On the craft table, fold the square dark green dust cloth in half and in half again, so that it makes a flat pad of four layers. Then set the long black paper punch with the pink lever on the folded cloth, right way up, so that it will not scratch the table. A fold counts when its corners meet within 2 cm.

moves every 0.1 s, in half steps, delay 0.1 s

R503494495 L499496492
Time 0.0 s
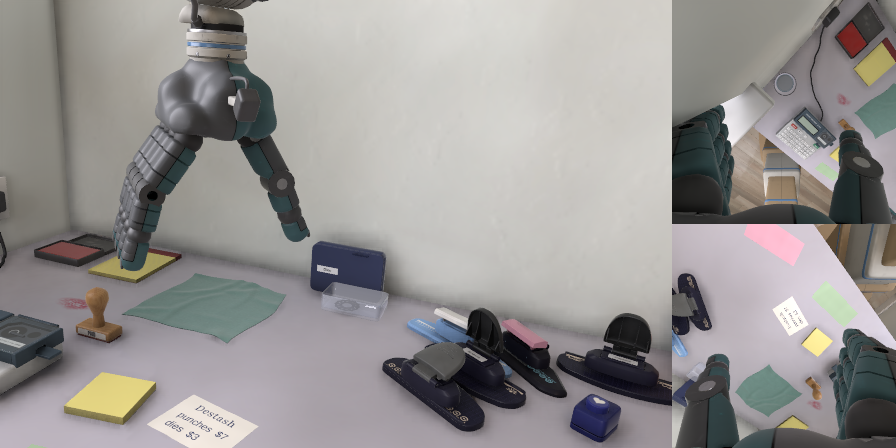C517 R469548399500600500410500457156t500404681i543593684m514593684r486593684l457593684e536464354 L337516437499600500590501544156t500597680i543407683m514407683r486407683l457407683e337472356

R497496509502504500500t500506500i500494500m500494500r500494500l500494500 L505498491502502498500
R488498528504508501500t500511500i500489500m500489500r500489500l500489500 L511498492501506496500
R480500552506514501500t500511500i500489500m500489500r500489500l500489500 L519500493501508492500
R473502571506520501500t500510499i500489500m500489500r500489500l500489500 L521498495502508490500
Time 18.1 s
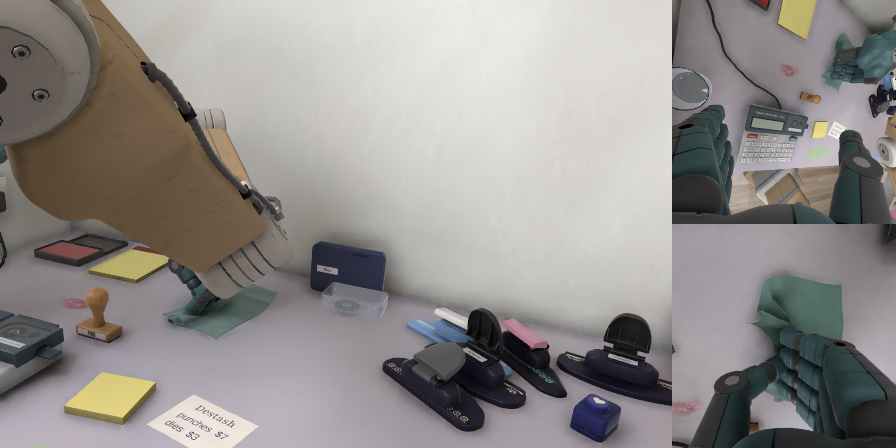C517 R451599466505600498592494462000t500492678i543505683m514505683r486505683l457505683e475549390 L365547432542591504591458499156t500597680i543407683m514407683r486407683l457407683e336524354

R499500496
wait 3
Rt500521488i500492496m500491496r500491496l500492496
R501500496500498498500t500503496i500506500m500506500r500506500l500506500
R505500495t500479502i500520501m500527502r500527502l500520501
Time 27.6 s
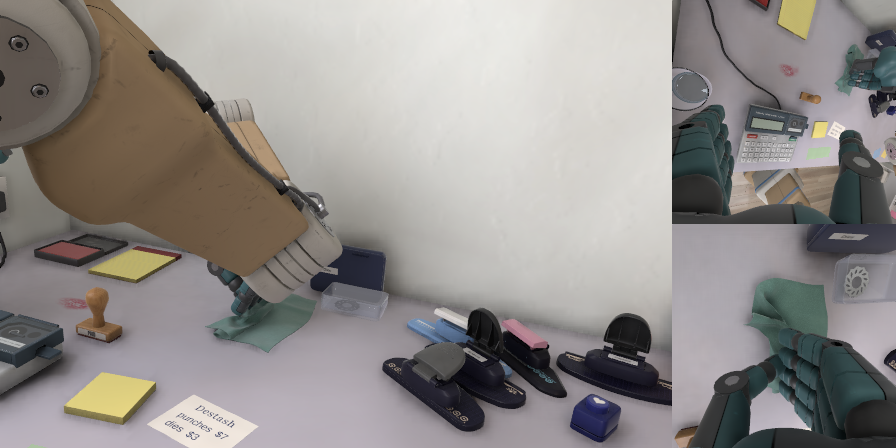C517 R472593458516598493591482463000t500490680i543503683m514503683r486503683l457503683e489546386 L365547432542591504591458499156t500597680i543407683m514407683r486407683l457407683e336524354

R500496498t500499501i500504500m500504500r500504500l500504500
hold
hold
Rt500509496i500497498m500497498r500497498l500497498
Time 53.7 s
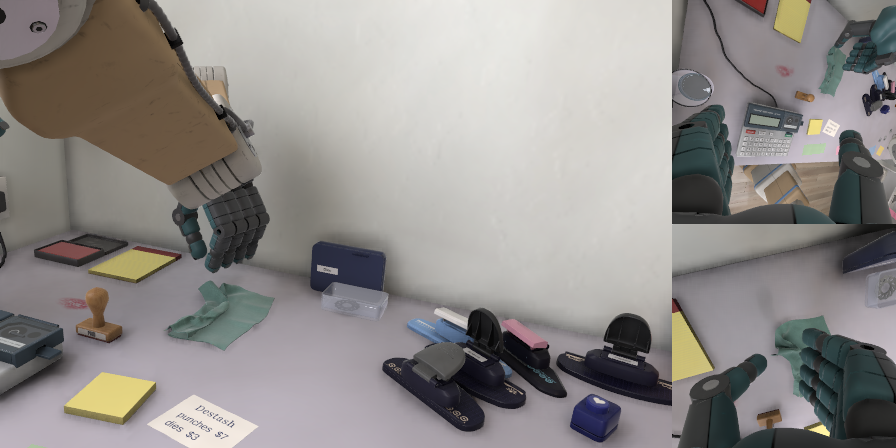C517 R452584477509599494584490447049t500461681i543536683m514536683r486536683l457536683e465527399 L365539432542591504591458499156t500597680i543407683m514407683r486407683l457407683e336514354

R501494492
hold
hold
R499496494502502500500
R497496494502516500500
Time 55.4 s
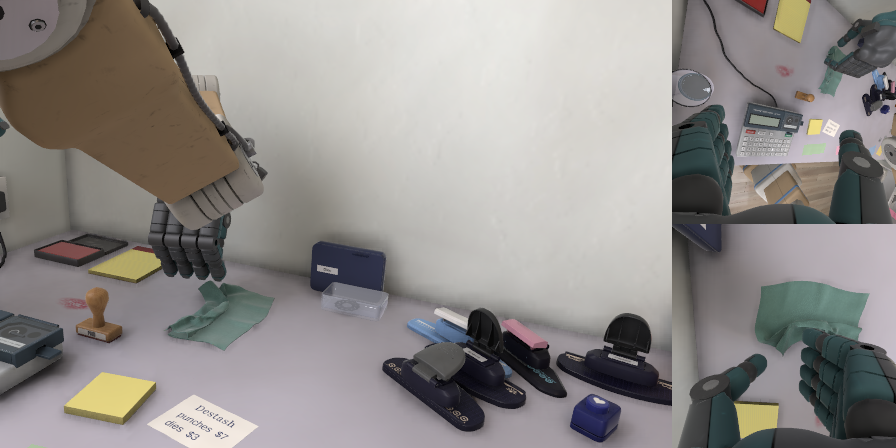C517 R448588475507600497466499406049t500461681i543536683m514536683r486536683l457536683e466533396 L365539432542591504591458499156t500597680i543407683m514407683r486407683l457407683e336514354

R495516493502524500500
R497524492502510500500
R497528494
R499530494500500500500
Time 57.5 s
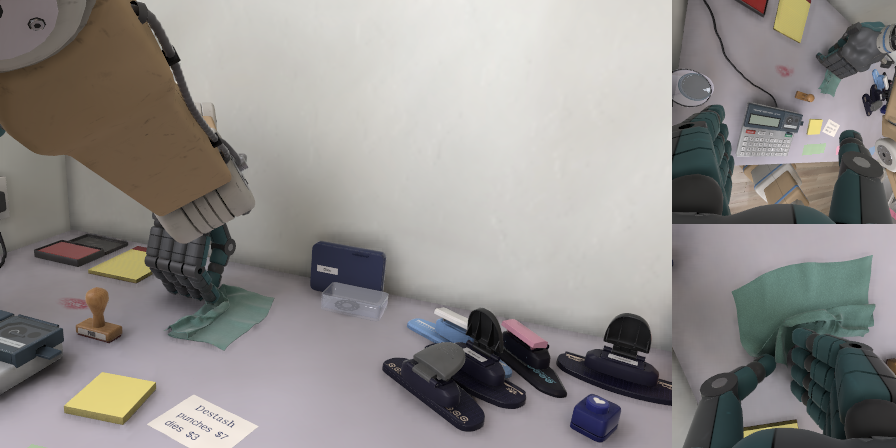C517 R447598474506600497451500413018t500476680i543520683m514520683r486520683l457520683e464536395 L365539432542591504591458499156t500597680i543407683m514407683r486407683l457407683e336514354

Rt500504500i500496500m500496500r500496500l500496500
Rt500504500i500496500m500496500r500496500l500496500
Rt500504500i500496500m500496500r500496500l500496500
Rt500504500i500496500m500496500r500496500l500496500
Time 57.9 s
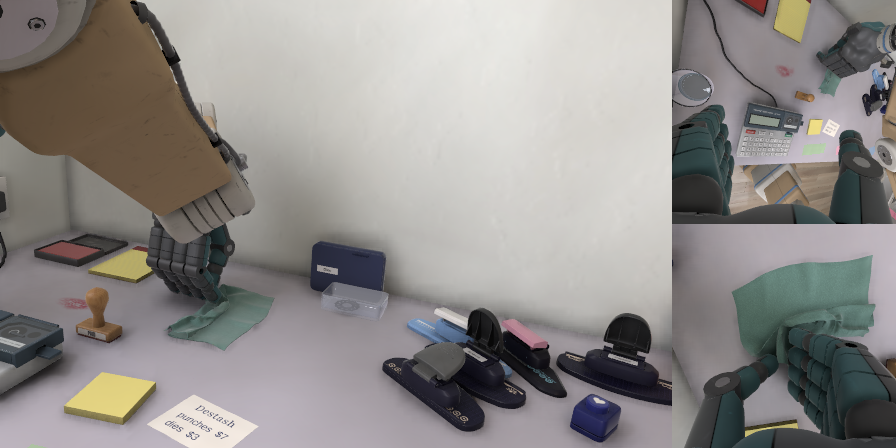C517 R447598474506600497451500413010t500480680i543516683m514516683r486516683l457516683e464536395 L365539432542591504591458499156t500597680i543407683m514407683r486407683l457407683e336514354

Rt500504500i500496500m500496500r500496500l500496500
Rt500504500i500496500m500496500r500496500l500496500
Rt500504500i500496500m500496500r500496500l500496500
Rt500504500i500496500m500496500r500496500l500496500
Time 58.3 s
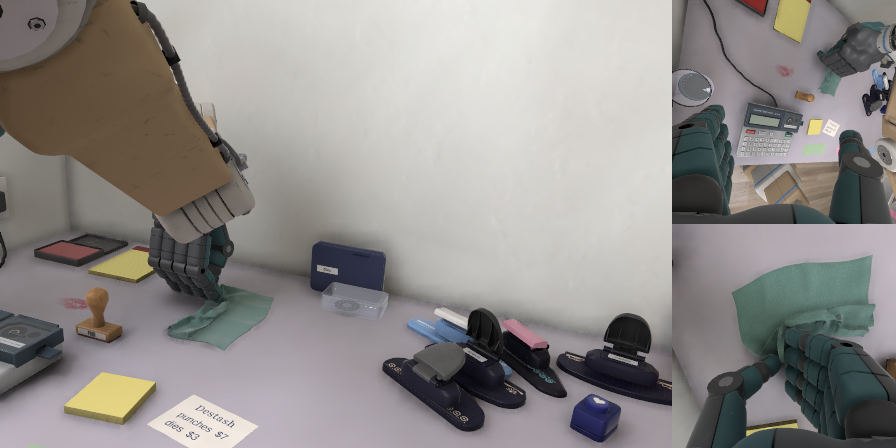C517 R447598474506600497451500413001t500484680i543511683m514511683r486511683l457511683e464536395 L365539432542591504591458499156t500597680i543407683m514407683r486407683l457407683e336514354

Rt500504500i500496500m500496500r500496500l500496500
Rt500504500i500496500m500496500r500496500l500496500
Rt500504500i500496500m500496500r500496500l500496500
Rt500505500i500495500m500495500r500495500l500495500
Rt500501500i500499500m500499500r500499500l500499500
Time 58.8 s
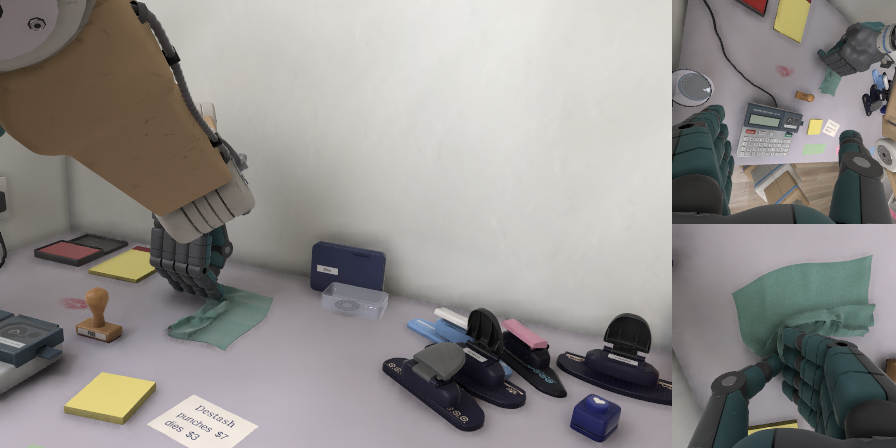C517 R447598474506600497451500413000t500486681i543507684m514507684r486507684l457507684e464536395 L365539432542591504591458499156t500597680i543407683m514407683r486407683l457407683e336514354

Rt500512495i500495498m500495498r500495498l500495498
Rt500523488i500490495m500490495r500490495l500490495
Rt500530484i500486494m500486494r500486494l500486494
Rt500529484i500487494m500487494r500487494l500487494
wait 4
R501494496
hold
R501496496
R501496496
hold
R501494496
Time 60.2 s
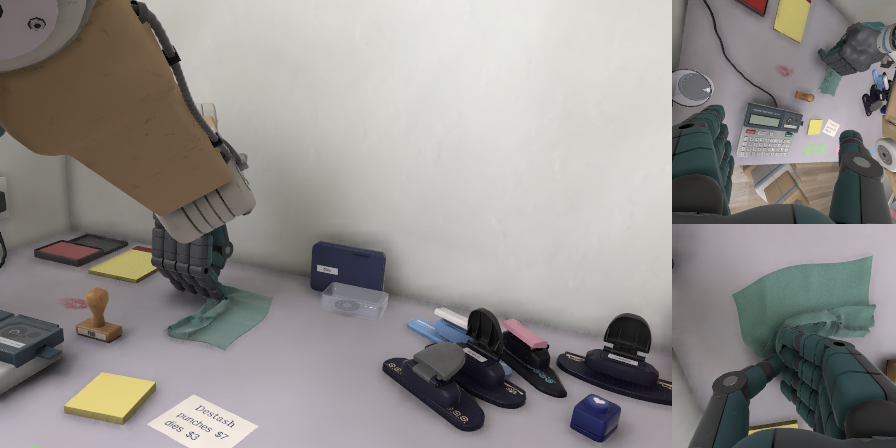C517 R448598474506600497451500413000t500487680i543506683m514506683r486506683l457505683e464536395 L365539432542591504591458499156t500597680i543407683m514407683r486407683l457407683e336514354

hold
R503496493
hold
hold
R501494496
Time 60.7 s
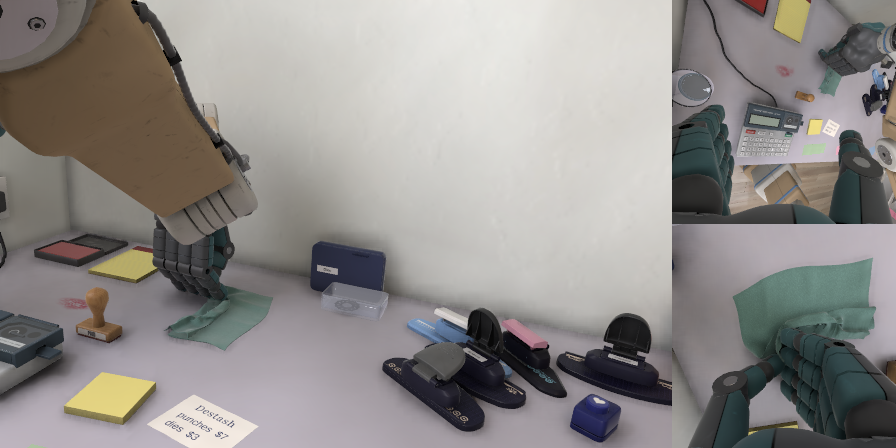C517 R448598474506600497451500413000t500487680i543506683m514506683r486506683l457505683e465536394 L365539432542591504591458499156t500597680i543407683m514407683r486407683l457407683e336514354

hold
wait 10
R505480495500482502500
R511468494500464502500
R517464493503454504500
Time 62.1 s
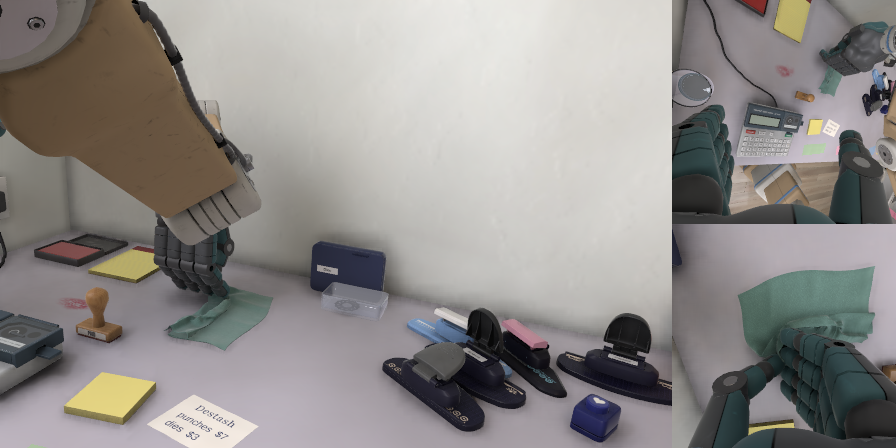C517 R450595474506600498463500407000t500487680i543506683m514506683r486505683l457505683e467536394 L365539433542591504591458499156t500597680i543407683m514407683r486407683l457407683e336514354

R519468491501448504500
R519474493501444504500
R515480492499440504500
R517484493500438502500
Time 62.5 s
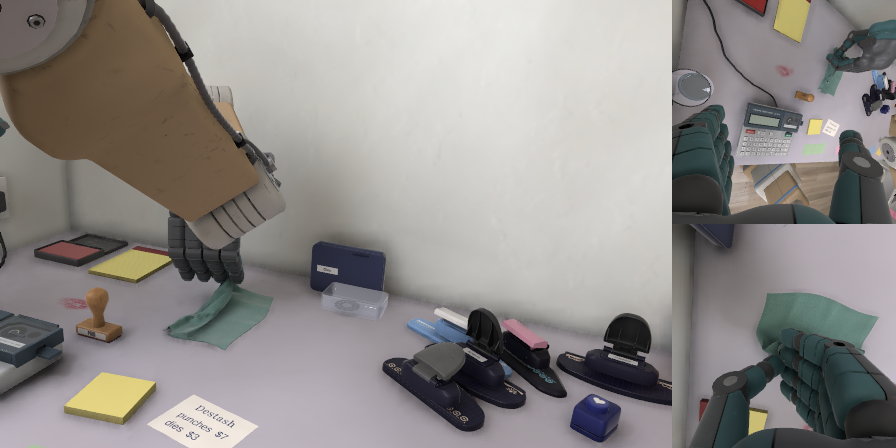C517 R453590473503600500505500400000t500488680i543505683m514505683r486505683l457505683e474536392 L365539432542591504591458499156t500597680i543407683m514407683r486407683l457407683e336514354

R517484493500440502500
R519488493498440502500
R519488495500440502500
R517492493500440502500
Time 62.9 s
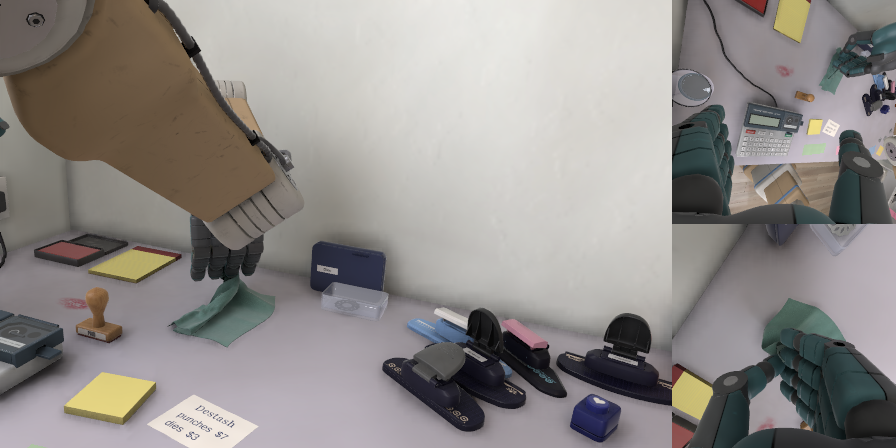C517 R457588472501600501549500413000t500488680i543505683m514505683r486505683l457505683e478535391 L365539432542591504591458499156t500597680i543407683m514407683r486407683l457407683e336514354

R517492493500438500500
R517494495498438500500
R517496495498442500500
R516494496500454502500
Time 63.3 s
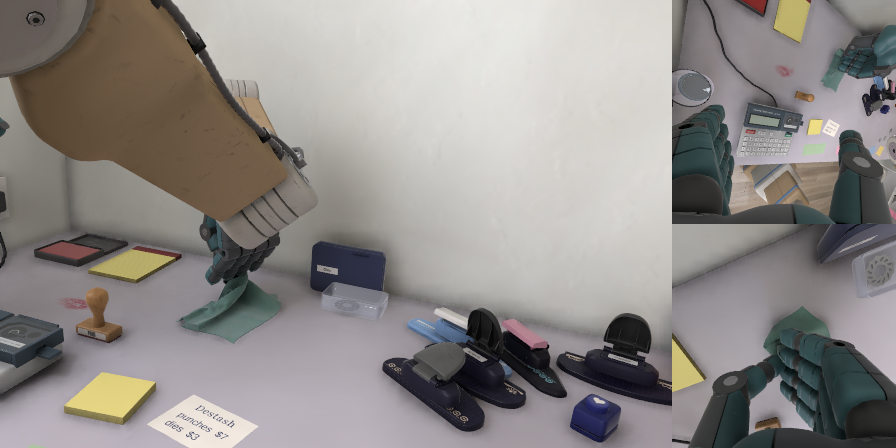C517 R461588472500600500583500444000t500488680i543505683m514505683r486505683l457505683e481534391 L365539432542591504591458499156t500597680i543407683m514407683r486407683l457407683e336514354

R511494494500466502500
R505494495500480500500
hold
hold
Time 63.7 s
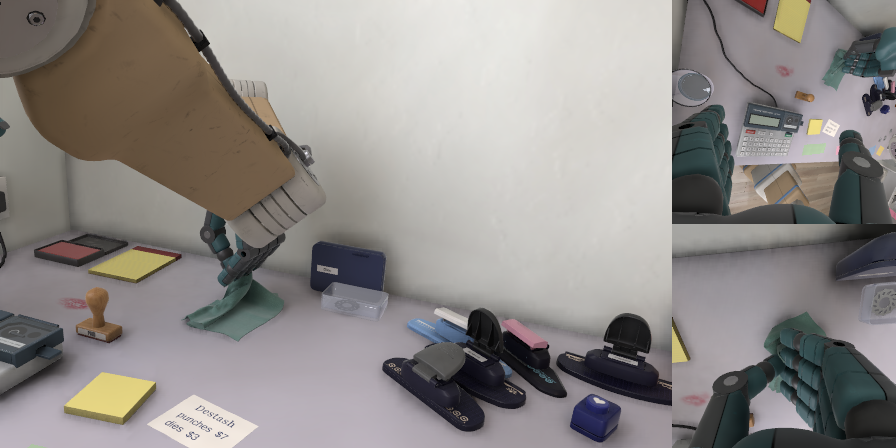C517 R463588471500600500591500459000t500488680i543505683m514505683r486505683l457505683e483534391 L365539432542591504591458499156t500597680i543407683m514407683r486407683l457407683e336514354

hold
hold
R504498497502484500500
R508500501502468500500
R512502502500456500500
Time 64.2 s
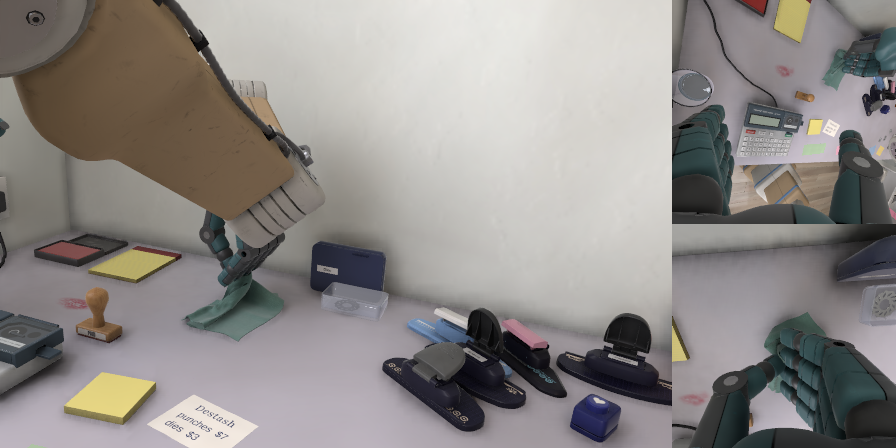C517 R464588472500600500595500469000t500488680i543505683m514505683r486505683l457505683e483534391 L365539432542591504591458499156t500597680i543407683m514407683r486407683l457407683e336514354

R513504504500450500500
R513504504502446500500
R514504502502446500500
R514506502502446500500
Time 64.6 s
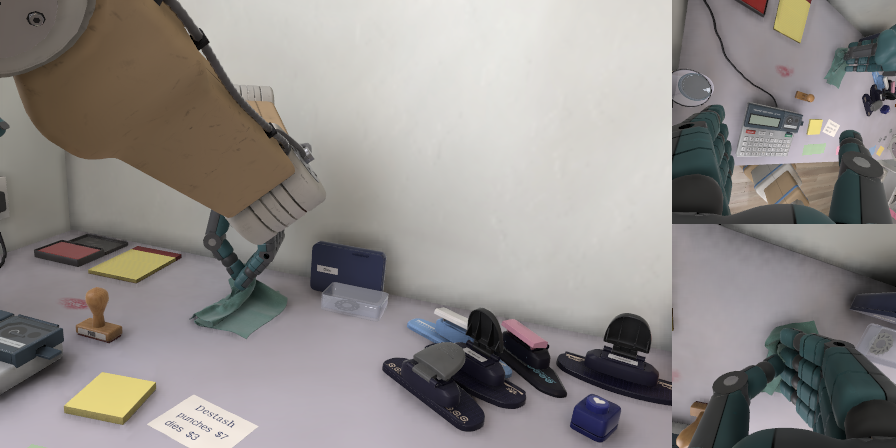C517 R467590473500600500600500509000t500489680i543505683m514505683r486505683l457505683e483533391 L365539433542591504591458499156t500597680i543407683m514407683r486407683l457407683e336514354

R515506504502446500500
R515508504502446500500
R513510506502446500500
R513510504500446498500
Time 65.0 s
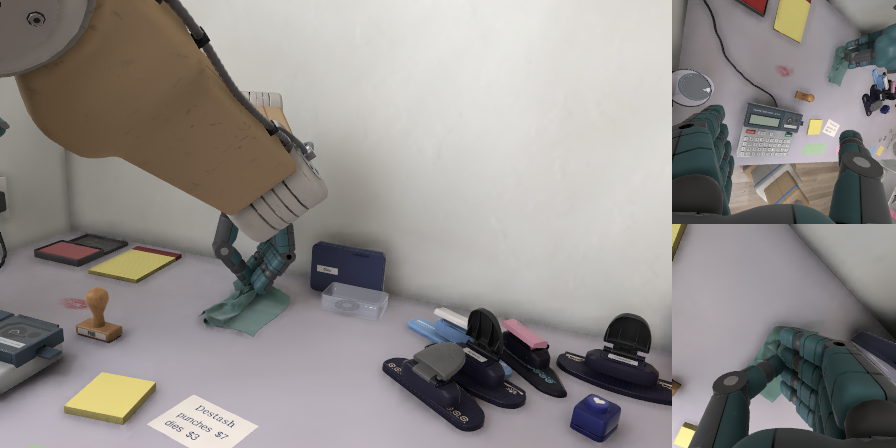C517 R470593475500600501587500548000t500489680i543505683m514505683r486505683l457505683e483532392 L365539432542591504591458499156t500597680i543407683m514407683r486407683l457407683e336514354

R513510504500448498500
R510508502502458500500
R506502499502472500500
R504498497502484500500
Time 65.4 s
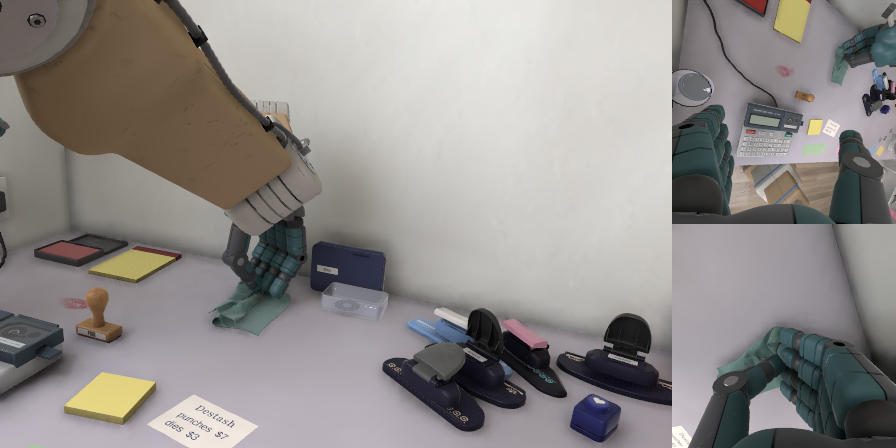C517 R473596477500600500568500573000t500489680i543505683m514505683r486505683l457505683e482531393 L365539433542591504591458499156t500597680i543407683m514407683r486407683l457407683e336514354

hold
R499496496500500500500
hold
R499494494
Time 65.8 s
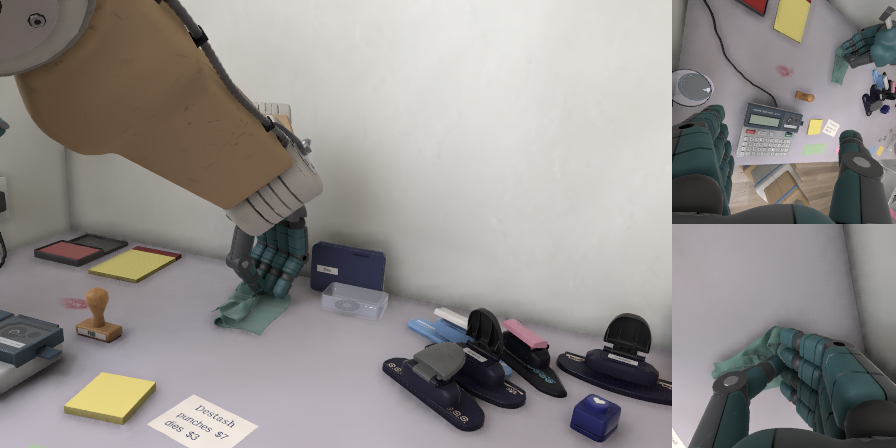C517 R473596477500600500566500575000t500489680i543505683m514505683r486505683l457505683e481531393 L365539432542591504591458499156t500597680i543407683m514407683r486407683l457407683e336514354

hold
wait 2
Rl500489495
R499494496t500517491i500495497m500495497r500495497l500495497
Rt500500497i500508499m500508499r500508499l500508499
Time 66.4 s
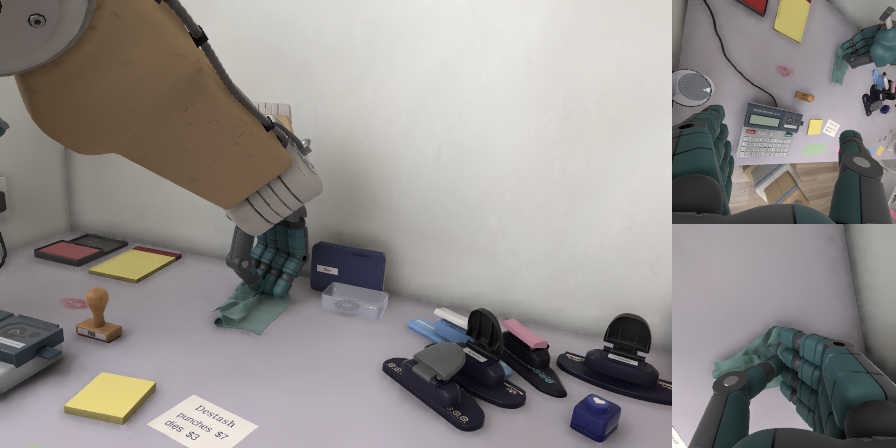C517 R473596477500600500566500575000t500489680i543506683m514506683r486505683l457505683e482531393 L365539432542591504591458499156t500597680i543407683m514407683r486407683l457407683e336514354

Rt500487501i500515500m500517501r500517501l500515500
R499494496t500484501i500515500m500515500r500514500l500515500
Rt500484502m500513501r500510501
Rt500491501i500505500m500505500r500505500l500505500
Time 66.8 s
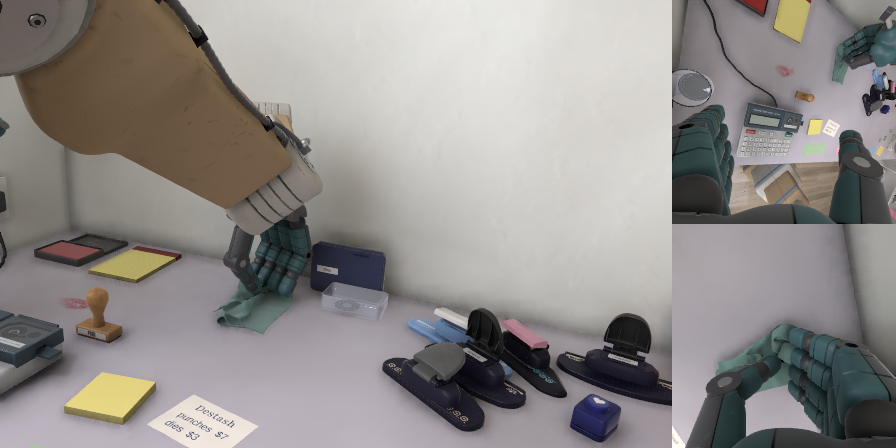C517 R473596477500600500566500575018t500477680i543521683m514521683r486521683l457521683e482531393 L365539432542591504591458499156t500597680i543407683m514407683r486407683l457407683e336514354

Rt500497500
hold
R499494494
R499492494
hold
R499490496
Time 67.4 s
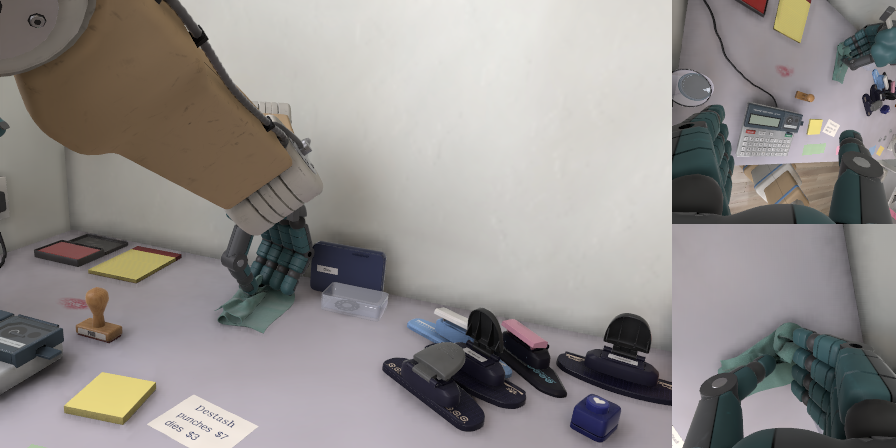C517 R473596477500600500566500575023t500474680i543523683m514523683r486523683l457523683e482531393 L365539432542591504591458499156t500597680i543407683m514407683r486407683l457407683e336514354

R499484496
R499474496
R499464494
R499458494500502500500
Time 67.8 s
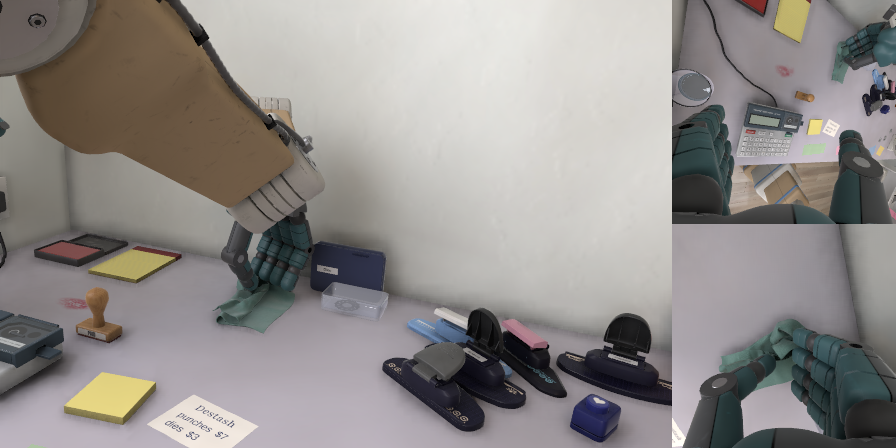C517 R473592477500600500566500575023t500474680i543523683m514523683r486523683l457523683e483530393 L365539433542591504591458499156t500597680i543407683m514407683r486407683l457407683e336514354

R495458491500508500500
R490460487500518500500
R488466486500526500500
R485470484500532500500
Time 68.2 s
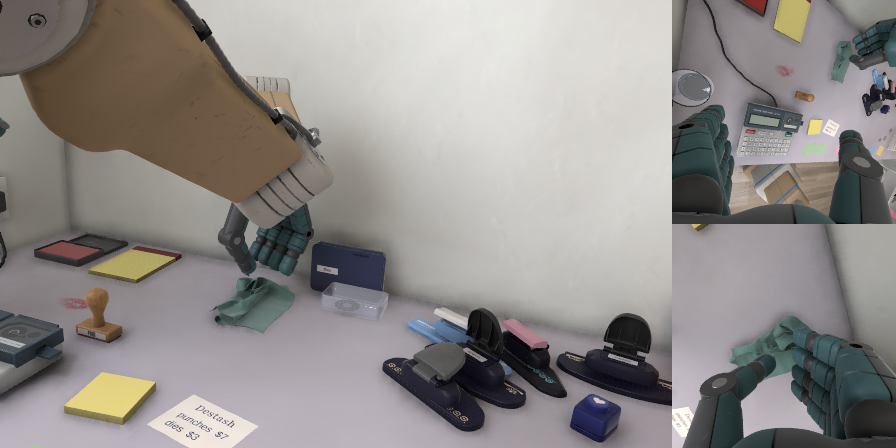C517 R471584476500600501573499568023t500474680i543523683m514523683r486523683l457523683e485529393 L365539432542591504591458499156t500597680i543407683m514407683r486407683l457407683e336514354

R485474482498532500500
R488478486498526500500
R493486491500514500500
R497492494
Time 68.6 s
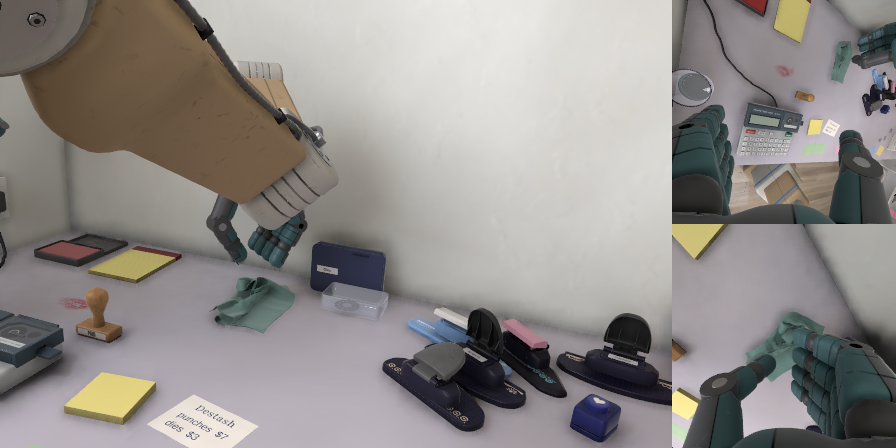C517 R469580473500600500586499551023t500474680i543523683m514523683r486523683l457523683e486529392 L365539432542591504591458499156t500597680i543407683m514407683r486407683l457407683e336514354

hold
hold
R486496498500514502500t500504500i500495500m500495500r500495500l500495500
R468496503500528502500
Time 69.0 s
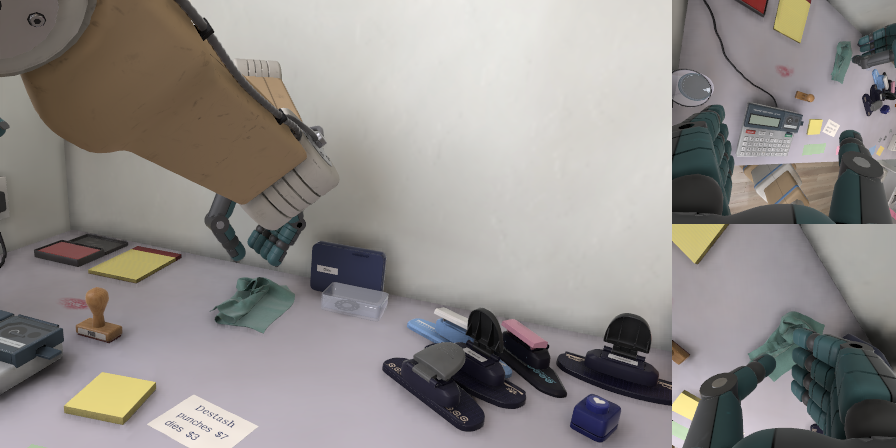C517 R468580473500600500588500547022t500475680i543522683m514522683r486522683l457522683e485529392 L365539432542591504591458499156t500597680i543407683m514407683r486407683l457407683e336514354

R456496505500536500500t500504500i500495500m500495500r500495500l500495500
R455496507500542500500t500504500i500495500m500495500r500495500l500495500
R453496507500544500500t500504500i500495500m500495500r500495500l500495500
R453496507500542500500t500504500i500495500m500495500r500495500l500495500
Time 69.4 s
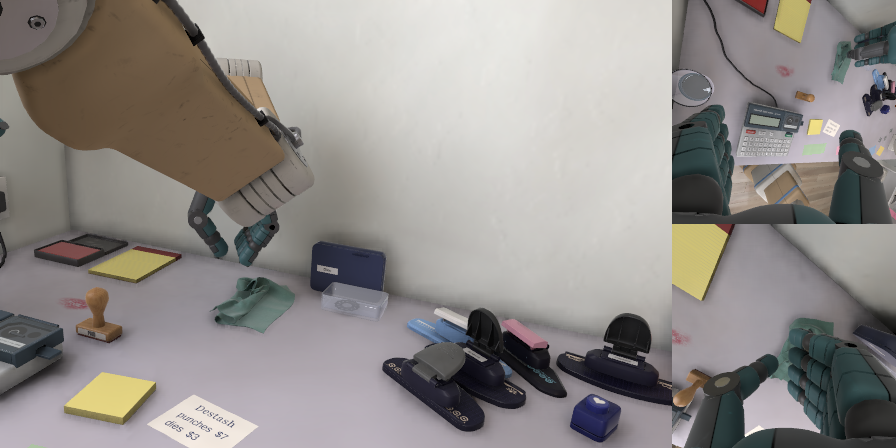C517 R458580476500600500598500519011t500479680i543516683m514516683r486516683l457516683e477529395 L365539433542591504591458499156t500597680i543407683m514407683r486407683l457407683e336514354

R454496505500542500500t500504500i500495500m500495500r500495500l500495500
R454496505500540500500t500504500i500495500m500495500r500495500l500495500
R462496504500534500500t500504500i500495500m500495500r500495500l500495500
R472496500500524500500t500504500i500496500m500496500r500496500l500496500
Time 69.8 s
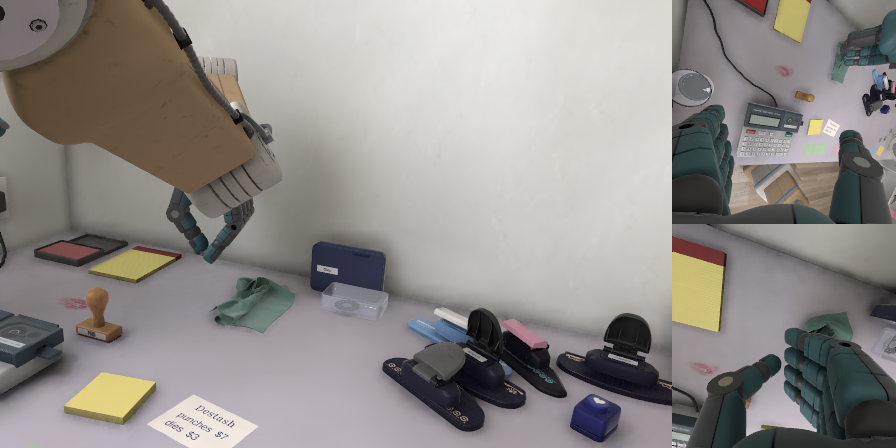C517 R448580478500600499599500489001t500483680i543510683m514510683r486510683l457510683e469529398 L365539432542591504591458499156t500597680i543407683m514407683r486407683l457407683e336514354

R486496498502512500500t500504500
R495496497t500504500
Rt500504500
R499494496500500502500t500502500i500499500m500499500r500499500l500499500
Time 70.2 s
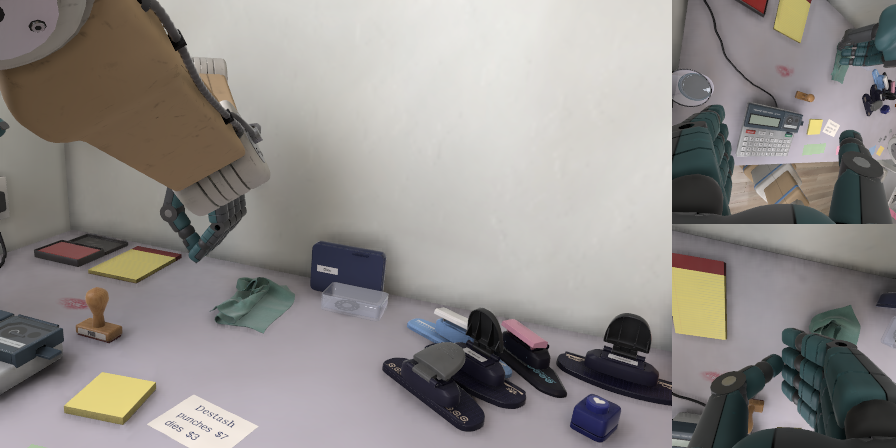C517 R447580478500600500599500484000t500487680i543508683m514508683r486508683l457508683e468529398 L365539432542591504591458499156t500597680i543407683m514407683r486407683l457407683e336514354

Rt500510495i500495498m500495498r500495498l500495498
Rt500519490i500491496m500491496r500491496l500491496
R501496494500498500500t500522488i500490495m500490495r500490495l500490495
R509500491502484498500t500515492i500493497m500493497r500493497l500493497
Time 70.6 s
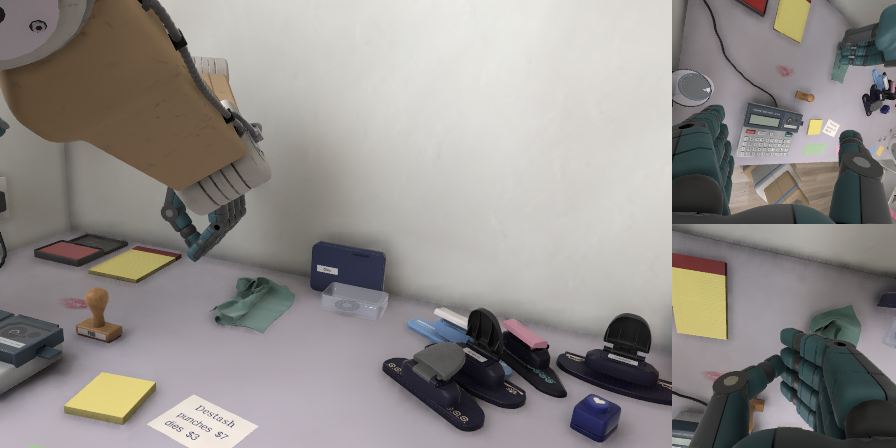C517 R447580478499600500599501484000t500491678i543505682m514505682r486505682l457505682e468529398 L365539432542591504591458499156t500597680i543407683m514407683r486407683l457407683e336514354

R516504487501468496500t500510496i500496499m500496499r500496499l500496499
R526508484503454495500t500504499i500498500m500499500r500499500l500498500
R529508481503446495500t500498500i500501500m500501500r500501500l500501500
R531510479503442493500t500497500m500502500r500502500
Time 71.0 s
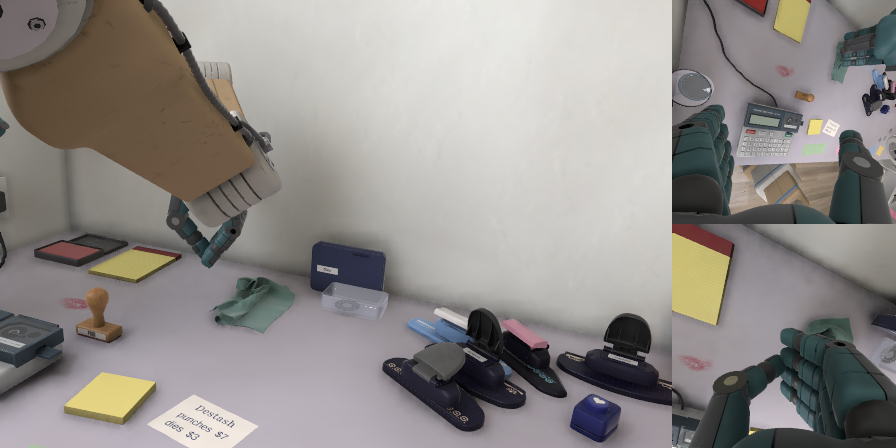C517 R453583475503600502598497522000t500489679i543506683m514506683r486506683l457506683e473532395 L365539432542591504591458499156t500597680i543407683m514407683r486407683l457407683e336514354

R531510481503440493500t500498500
R533512481503440493500
R531510481503440493500
R529510481503440493500
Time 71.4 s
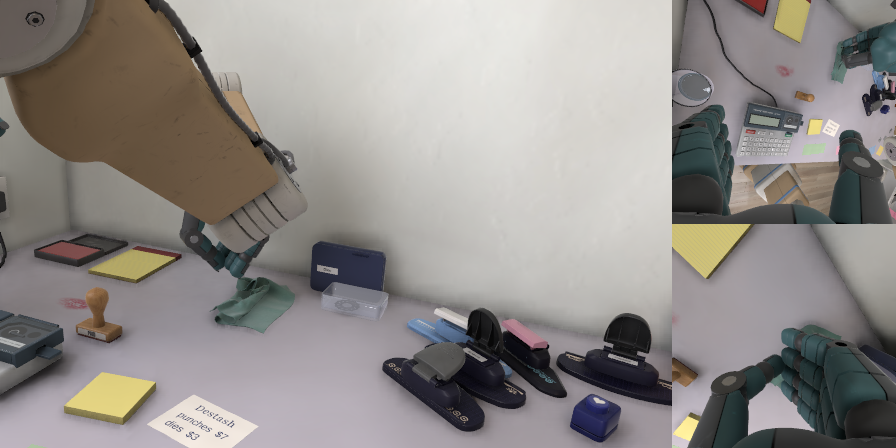C517 R459586472506600506581492559000t500488679i543507683m514507683r486507683l457507683e480537390 L365539432542591504591458499156t500597680i543407683m514407683r486407683l457407683e336514354

R529512481503442495500i500499500l500499500
R524516484501452496500
R516516487501464496500t500501500m500499500r500499500
R509522493502482498500
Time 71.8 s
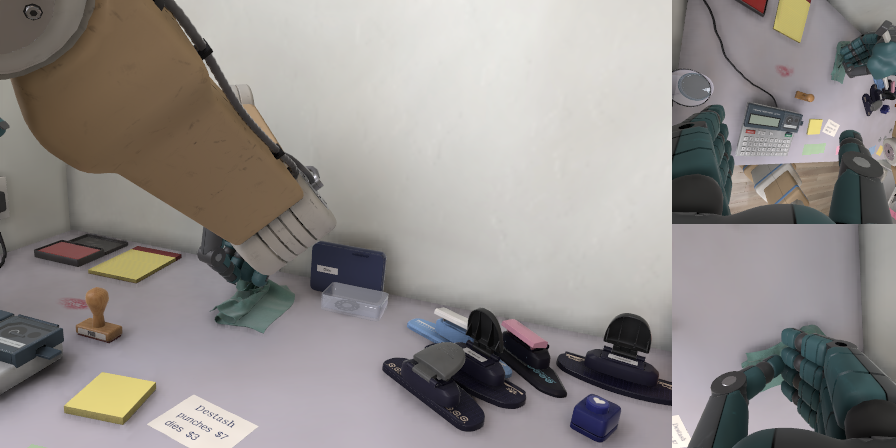C517 R464590469507599510554488584000t500488679i543507683m514507683r486507683l457507683e486540385 L365539432542591504591458499156t500597680i543407683m514407683r486407683l457407683e336514354

R507528493
R501530496500500500500
R499524496
R499512496
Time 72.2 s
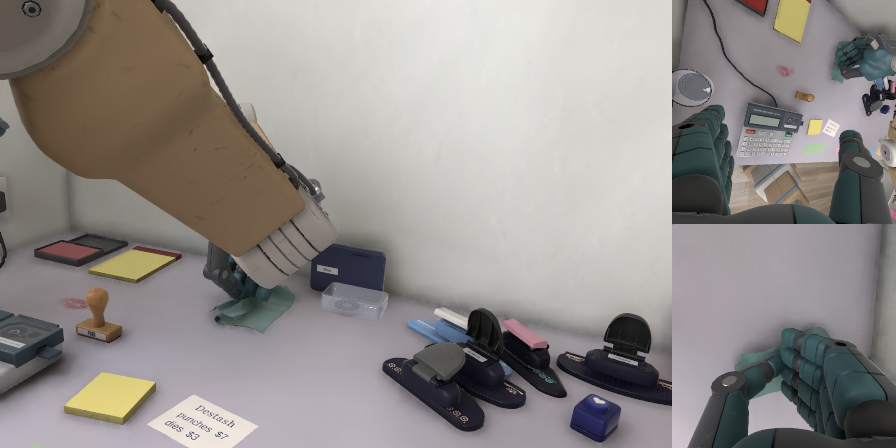C517 R465598469507599510551488585000t500488679i543506683m514506683r486506683l457506683e486542383 L365539433542591504591458499156t500597680i543407683m514407683r486407683l457407683e336514354

Rt500510496i500495498m500495498r500495498l500495498
Rt500520490i500490496m500490496r500490496l500490496
Rt500525487i500488495m500488495r500488495l500488495
hold
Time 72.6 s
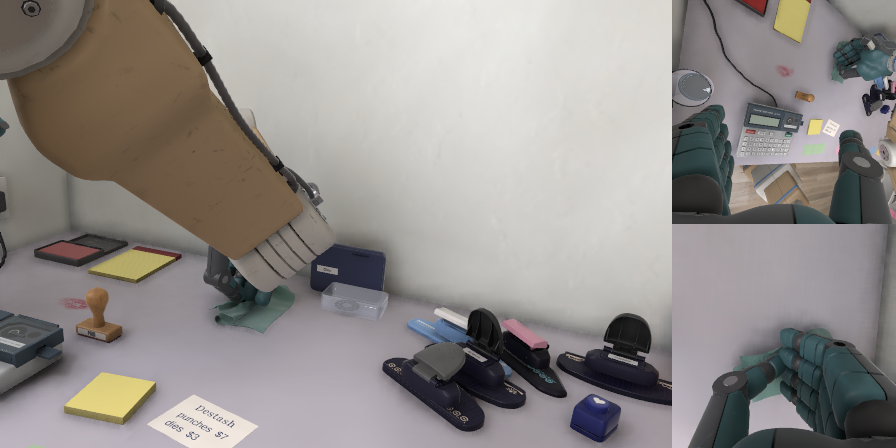C517 R465598469507599510552488585000t500491678i543504683m514504683r486504683l457504683e486543383 L365539432542591504591458499156t500597680i543407683m514407683r486407683l457407683e336514354

hold
R500496498
hold
R498496498
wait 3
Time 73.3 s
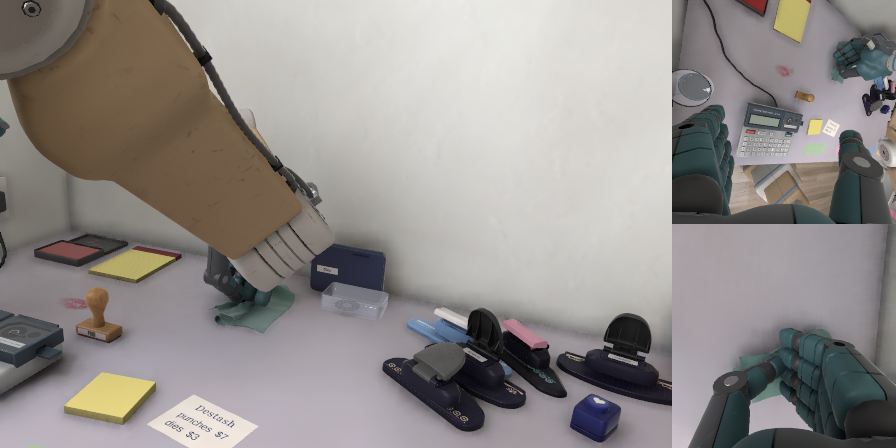C517 R465598469507599510552488585000t500491678i543504683m514504683r486504683l457504683e486543383 L365539432542591504591458499156t500597680i543407683m514407683r486407683l457407683e336514354

R500496498
R500500498
R500504498
R502506498
R502506498
R501506496
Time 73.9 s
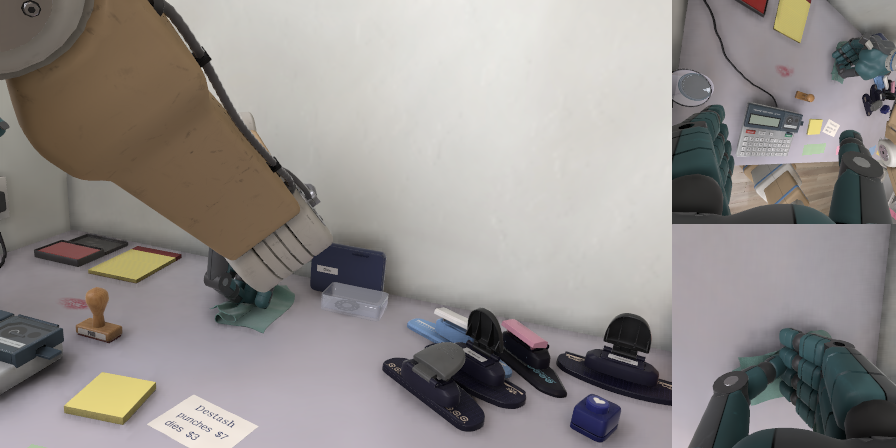C517 R465599470507599510552488585000t500491678i543504683m514504683r486504683l457504683e485543383 L365539432542591504591458499156t500597680i543407683m514407683r486407683l457407683e336514354

hold
hold
hold
hold
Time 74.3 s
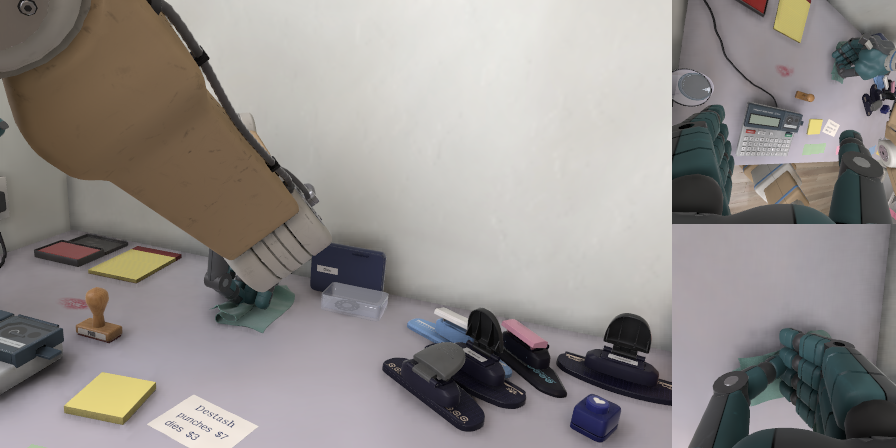C517 R465599470507599511551487585000t500491678i543504683m514504683r486504683l457504683e485543383 L365539432542591504591458499156t500597680i543407683m514407683r486407683l457407683e336514354

Rt500521488m500490495r500490495
R499504496t500511493i500499498m500499498r500499498l500499498
R499502494500502500500t500490500i500515500m500513500r500513500l500515500
R499502494496502503500t500478503i500522501m500520502r500520502l500522501
R499500494495500505500t500474503i500518501m500525501r500526501l500518501
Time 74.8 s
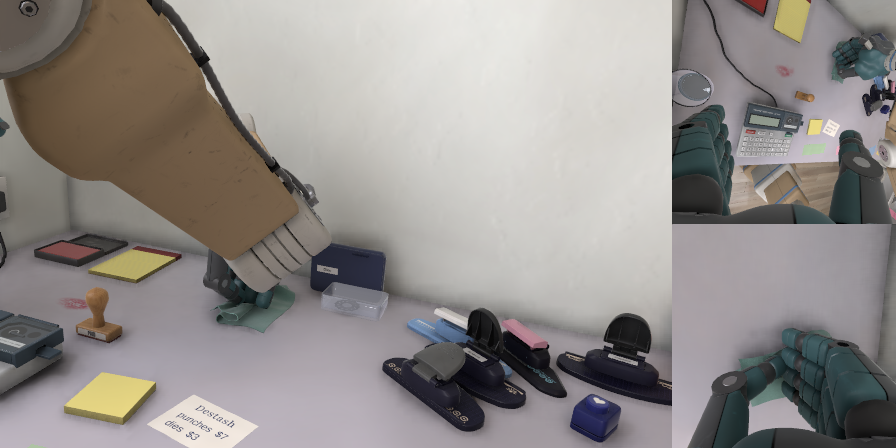C517 R465599470505599509552489585007t500485677i543518683m514518683r486518683l457518683e485543383 L365539433542591504591458499156t500597680i543407683m514407683r486407683l457407683e336514354

R499500494494500503500t500470504i500518501m500519501r500522501l500518501
R499502492496500503500t500472503m500511500r500518500
R499504492496500503500t500475502m500505500r500514499
R501506492t500479502m500501500r500504500l500501500
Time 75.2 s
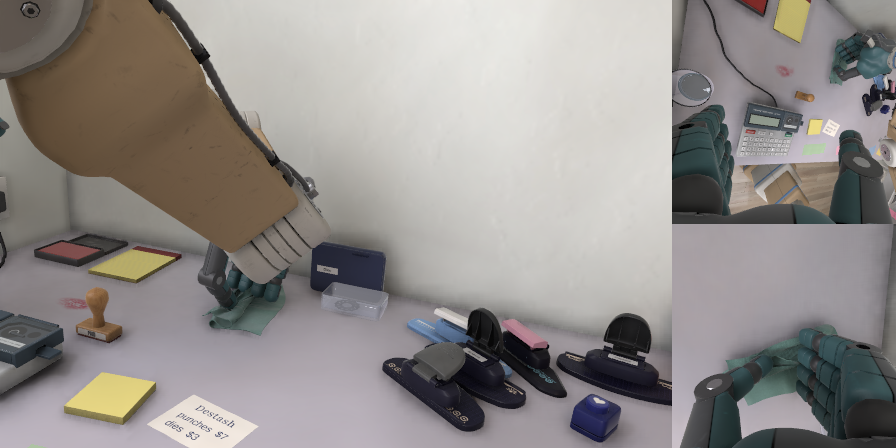C517 R465599470503600506552493585044t500463679i543533683m514533683r486533683l457533683e485541385 L365539432542591504591458499156t500597680i543407683m514407683r486407683l457407683e336514354

R499508492498500500500t500490501r500501500
R498506490498500500500t500507500i500497500m500497500r500497500l500497500
Rt500521497i500493499m500493499r500493499l500493499
R499506492500500500500t500530492i500489497m500489497r500489497l500489497
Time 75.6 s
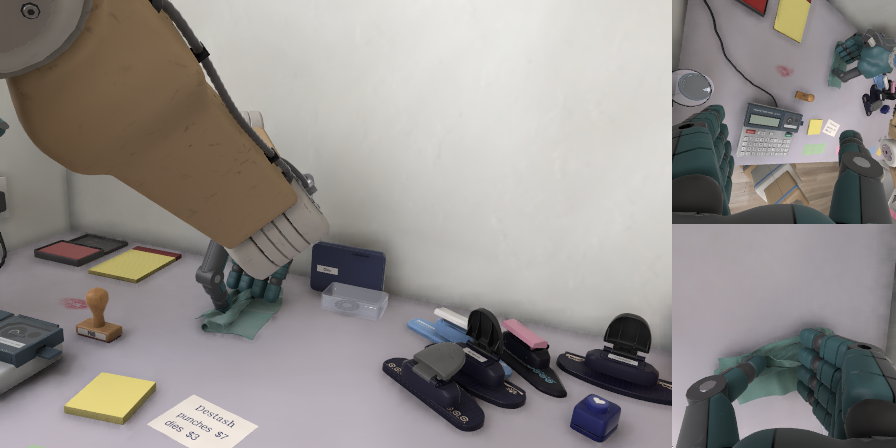C517 R464599469502600504552495585040t500465679i543530683m514530683r486530683l457530683e484541385 L365539432542591504591458499156t500597680i543407683m514407683r486407683l457407683e336514354

R499504494500500500500t500526492
Rt500516496i500493499m500493499r500493499l500493499
R497496494500502500500t500503501
R497494492t500495504i500499501m500499501r500499501l500499501
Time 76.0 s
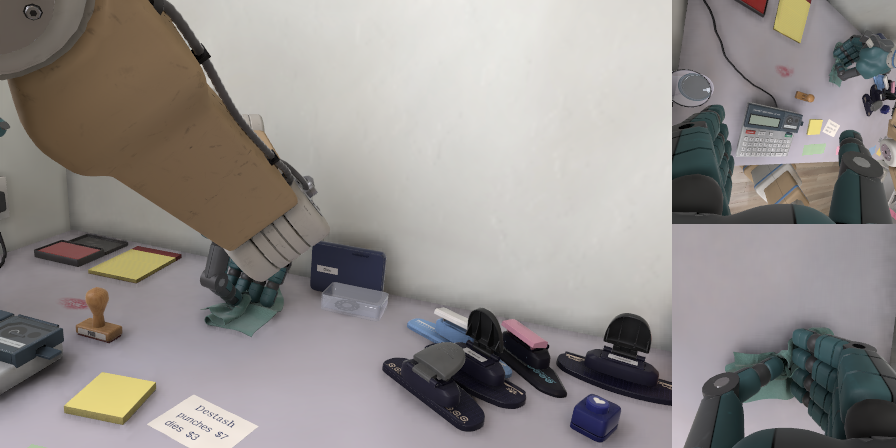C517 R464600468502600503553496585009t500486674i543521681m514521681r486521681l457521681e484541385 L365539433542591504591458499156t500597680i543407683m514407683r486407683l457407683e336514354

R497496492500500500500t500493505i500500502m500500502r500500502l500500502
Rt500493504
Rt500494503
R499498494498500500500
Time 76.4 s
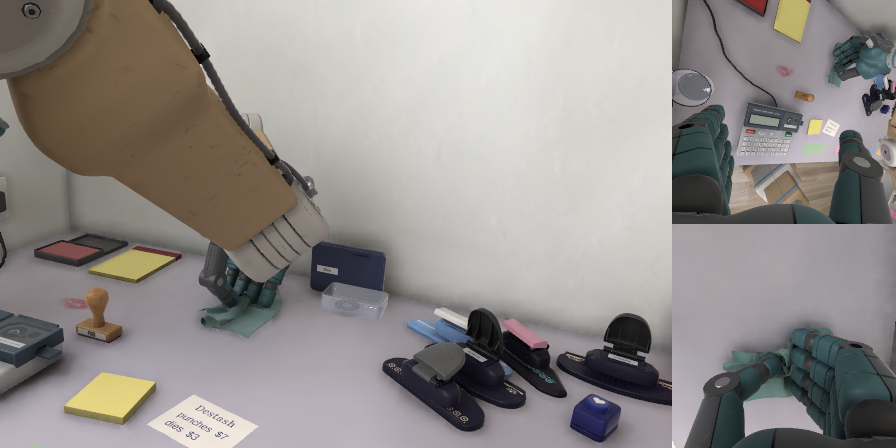C517 R464599468502600504553496585013t500482677i543521683m514521683r486521683l457521683e484541385 L365539432542591504591458499156t500597680i543407683m514407683r486407683l457407683e336514354

Rt500495502
Rt500495502
hold
hold
